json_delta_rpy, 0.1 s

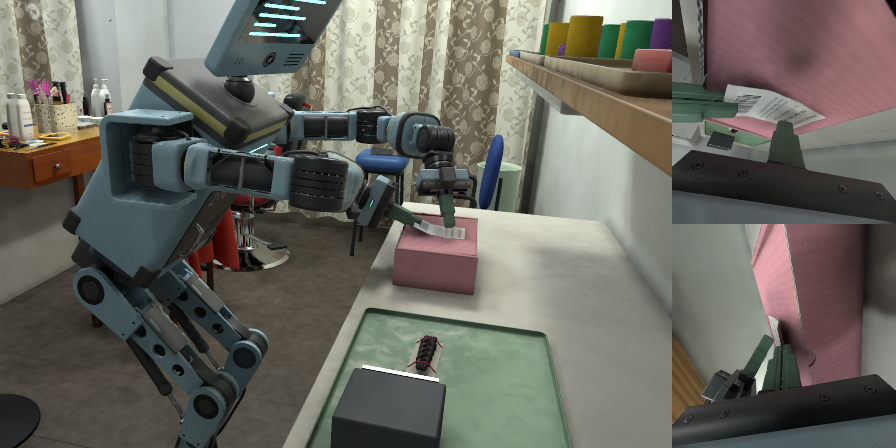R 562 2 100, 93 0 -37, -37 -1 -93, 0. L 635 6 108, 26 -60 -76, 92 39 1, 0. Base. Camera 652 -1235 484, -21 93 -31, 97 23 4

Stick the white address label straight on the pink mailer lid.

{"right": {"grip": 0.02}, "left": {"position": {"x": -5.8, "y": 0.5, "z": -3.0}}}
